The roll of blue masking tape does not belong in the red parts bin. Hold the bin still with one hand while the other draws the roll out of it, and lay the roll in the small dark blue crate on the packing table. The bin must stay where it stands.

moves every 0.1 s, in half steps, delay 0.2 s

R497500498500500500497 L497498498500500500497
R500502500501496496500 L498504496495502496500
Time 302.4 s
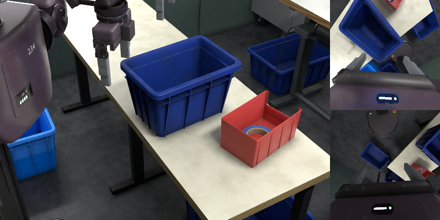C538 R470641467500600500528500596110e408577420 L499650562500600500472500404110e425584583

R504504501502490491492e489498492 L498512493489504492491e482514524
R508506503501482486500 L499522492482508487500e475528543
R509510504500476480493 L500528487478510483493
R515514506501474478500 L502534484473510482500e479566574
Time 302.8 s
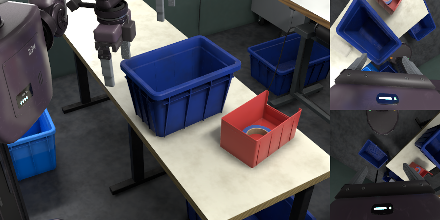C538 R471642467504600500523499597102e407577418 L499652561504600494470496405101e423586586

R520514507501474478495e511516466 L506538482472510481494e474566563
R520514507500472477500e513518467 L510538480473510479500e475572559
R519516504500472477495e511518468 L514538478473510479494e484584558
R518516506499474479500e519520469 L521544476471508478500e494588551
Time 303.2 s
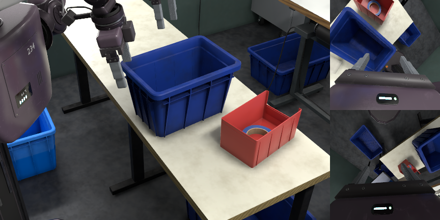C538 R475645469520598503502496600093e407579411 L500661558517595473461482410090e417599600

R518518509497474478495e525524471 L531552473471506478495e498582539
R520518510497472478500e519522474 L544558468476506482500
R523518510497472478495e510516480 L560562468482504487494
R524520508499474479500e506510485 L569560469492500491500
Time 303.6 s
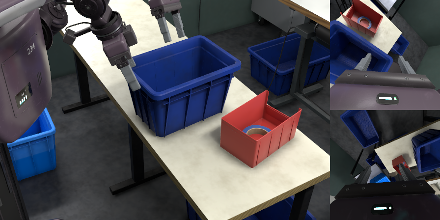C538 R481650472537593509477500597083e412585403 L509673552530582451450469419079e415621613

R521522509497476480500 L569556472501500496500
R518518509496478482495 L563546477506502499495e602612495
R512512507497484488500 L545534487507500500500e595650484
R508508506499488492500 L528524496506500502500
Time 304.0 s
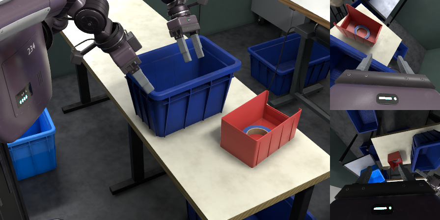C538 R486654474548586515460507591073e413587400 L524686545532579448447469421068e434637613

R506508505499490492500 L519518494506502502500
R506508502499492492500 L518518489509504502500
R506508502499490492495 L523520490509504502495e542526471
R512512504497486490500 L534526488509504502500e547502471
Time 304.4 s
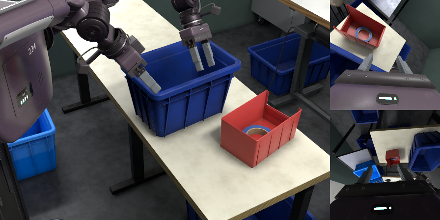C538 R489656476552584517454511588073e414588399 L530691544530582451447471420068e445656609

R518518509495484486500 L546536485513506502500e555492464
R522522511494482485495 L554542481516510502500e562490454
R526528512493476482500 L563548480519514502500e573486440
R531532516492472481495 L569556475523518503500e579482422
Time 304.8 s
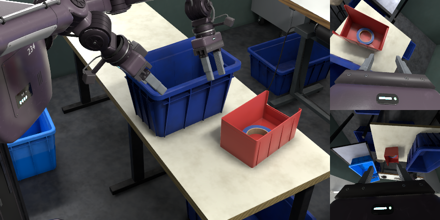C538 R492660477557580521445517582063e415590399 L540698541526586456444477421063e456658602

R534536515492472481500 L571560473526522502500e580474408
R537538518492472481495 L571562473524524501500e577468395
R537540521490472480500 L565558477523524500500e564470386
R539542522490472480495 L557552481521522499500e555474374
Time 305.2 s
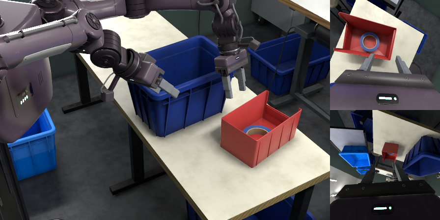C538 R500668481562573529433531568053e421593399 L556711536518593468432488428063e473654586

R540544523489472482500 L542540487515518496500e541482386
R541548521486474482496e543532520 L530526490511514496500e525492394
R542550524486474482500e541540521 L512516494507508498500e514498425
R546552525488472483497e542542524
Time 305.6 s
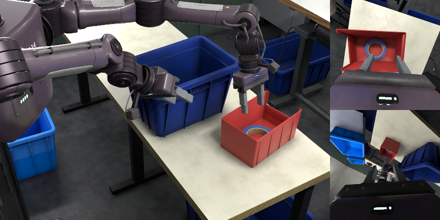C538 R510678486565567537426546549044e429598401 L568722533514597479421498439063e485648562

R549552525486472482500e545540529 L493496500
R549556527486472482500e546544532
R551558526486472482500e547558528
R552558524484474481500e546572519
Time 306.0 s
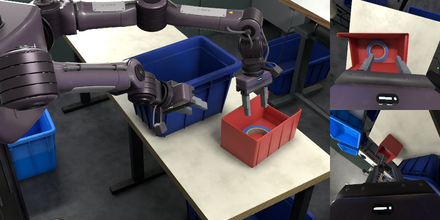C538 R523692493565562544425562524041e441608409 L570723533514597481420500440063e486647554

R552558524484474481500e544584515
R551558526484474481500e539592515 L491498498
R551558526484476481500e535592524
R549556525484478481500e529588532
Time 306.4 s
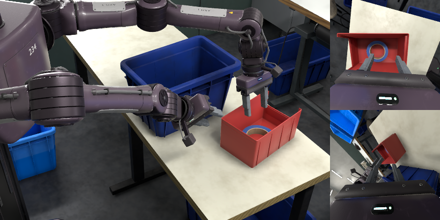C538 R533704499564558550431572504041e448620412 L570723532514597481420500440063e486647554

R549554525484478478500e522584537
R547554523484478478500e517584543
R544550521484480478500e511584546 Le502504487
R540546520484482478500e505582546
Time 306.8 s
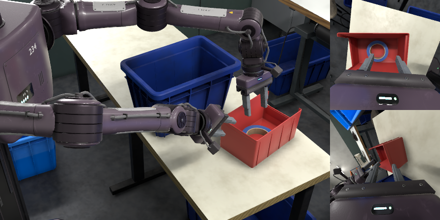C538 R547718506564554555447582481041e455643421 L570723532514597481420500440063e486647554

R531532516489486482500e502566544
R520522510492490487500e496554532
R509510504495494494500
hold
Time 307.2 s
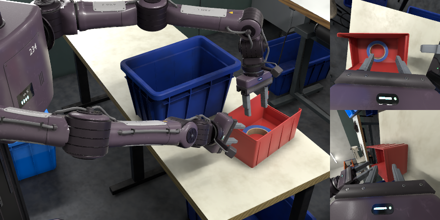C538 R554727510565551557461586467041e455656428 L570723532514597481420500440063e486647555

hold
hold
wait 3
R495496496
R492496497
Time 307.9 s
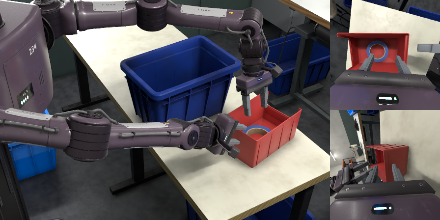C538 R555727510564551557462586466041e455657429 L570723532514597481420500440063e486647554

hold
hold
R498498499 L491502498
R505506504 L488520499
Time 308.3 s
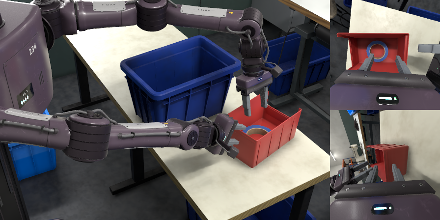C538 R554727510564551557462586466041e455657428 L570723532514597481420500440063e486647554

R510514510501500498497 L486540499
R512516514 L487560500
R515516514e491542548 L488572499
R514516511 L490574497
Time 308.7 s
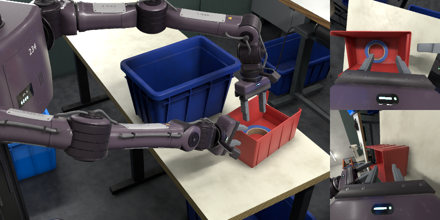C538 R556730511564550558462586467041e455660432 L569730532514597481420500440063e486649555

R510514507500502500497 L491568498500500500500e500540437
R503504502 L490554497e499534444
R496500499500500500497 L490534497e497526468
R494496498 L490516500e498514486
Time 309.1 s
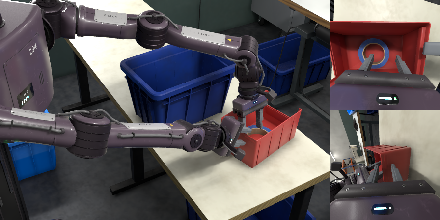C538 R560734514565550557462586467036e453666441 L569747532513597480420499441063e486658548

R494496498498500499497
hold
R494496498500500500497 L488496499
hold
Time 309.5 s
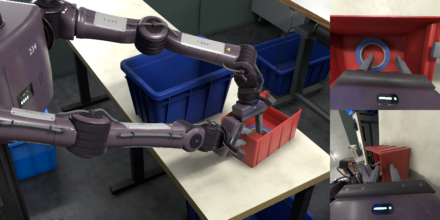C538 R560734514565551557463586466030e452667442 L569750532514597480420499440063e486661544

R495496496501500498497
hold
R492496497500500500497
hold
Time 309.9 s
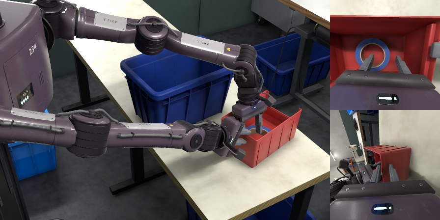C538 R560734514565550557463587467024e452667442 L569750532513597480420499440063e486661545

R494496498500500500497
hold
R494498498500500500497
hold
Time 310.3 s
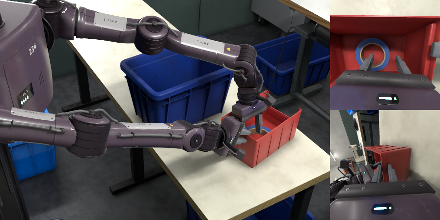C538 R560733514565550557463587467018e452667442 L569750532514597480420499440063e486661545

R494500498500500500497
hold
R494502498500500500497
hold
hold
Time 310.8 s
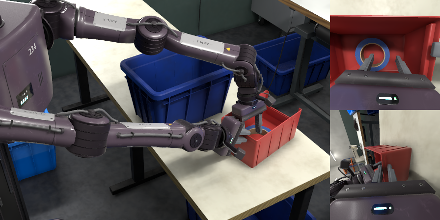C538 R560733514565550557463587467015e452667442 L569750532514597480420499440063e486661545

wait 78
L491508498
L491522498e498514493
L491526498e497514498
L492526501e496516495
L493524500e494520488
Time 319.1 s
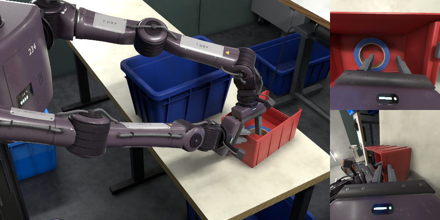C538 R560733514565550557463587467015e452667442 L569753532513597480420499440063e486662544

L490522500e494520488
L491510498e496514492
Le498508493
hold
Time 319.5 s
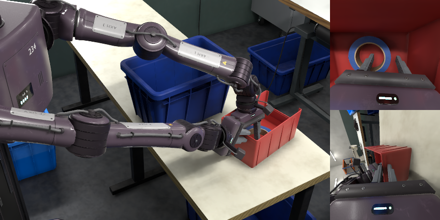C538 R560733514565550557463587467015e452667442 L568759532513597480420499440063e485665543

L493496500500500500460
L493498500500500500460
L491498498500500500460
L492496501
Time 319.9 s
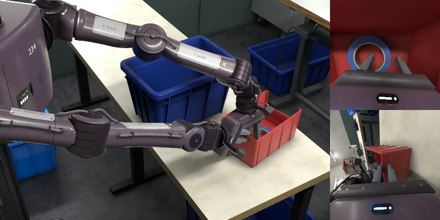C538 R560733514565550557463587467015e452667442 L569759532513597480420499440063e485666542

L492496501500498500460
L493496500500498500460
L493496500501500498472
hold
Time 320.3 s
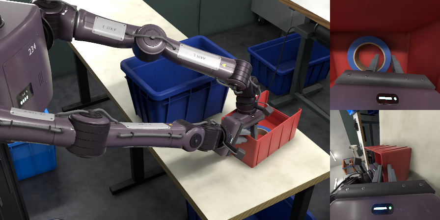C538 R560733514565550557463587467015e452667442 L569759532513597480420499440023e485666542

hold
hold
hold
hold
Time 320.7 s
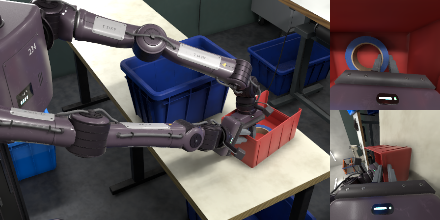C538 R560733514565550557463587467015e452667442 L569759532514597481420500440019e485666542

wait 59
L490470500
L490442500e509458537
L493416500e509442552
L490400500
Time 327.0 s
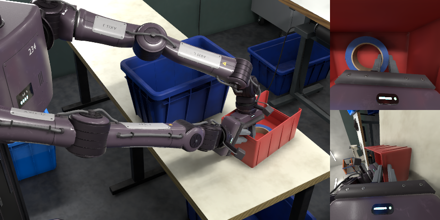C538 R560733514565550557463587467015e452667442 L568758532514597481420500440019e485664544

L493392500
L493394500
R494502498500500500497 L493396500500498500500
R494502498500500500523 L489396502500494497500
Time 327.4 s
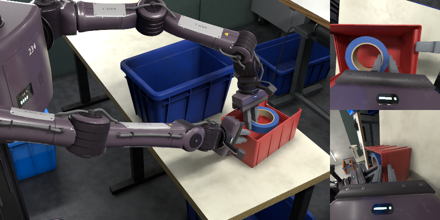C538 R560733514565550557463587467015e452667442 L568737533514597481420500440019e486650557

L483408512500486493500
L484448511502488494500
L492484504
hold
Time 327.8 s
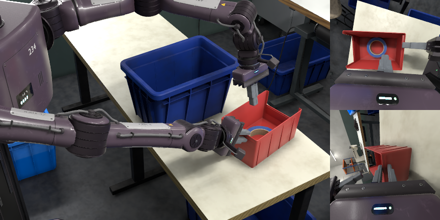C538 R560733514565550557463587467017e452667442 L567715534518597482424503435000e483639568

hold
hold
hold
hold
